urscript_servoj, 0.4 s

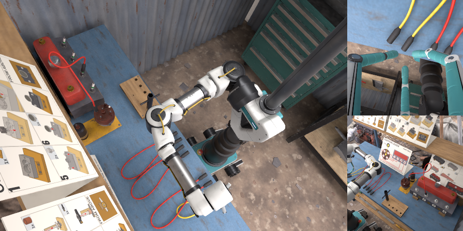R joints 94 -3 -83 90 -74 91 17, 299 223 89, -31 8 -95, -22 -97 -2, 33, tips 0 -23 200, 19 12 200, -19 11 200. Torso joints 275. Camera 664 140 1218, -29 -28 -91, -87 47 13
servoj([1.6414, -0.0518, -1.4523, 1.5718, -1.2976, 1.5859, 0.2913])
rq_move(207)
set_thumb([0.000, -0.023, 0.200])
set_index([0.019, 0.012, 0.200])
set_middle([-0.019, 0.011, 0.200])
set_torso([0.275])

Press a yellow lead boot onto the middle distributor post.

servoj([1.5027, 0.0527, -1.4920, 1.6372, -1.3828, 1.4528, 0.2225])
rq_move(205)
set_thumb([0.000, -0.024, 0.200])
set_index([0.020, 0.012, 0.200])
set_middle([-0.020, 0.012, 0.200])
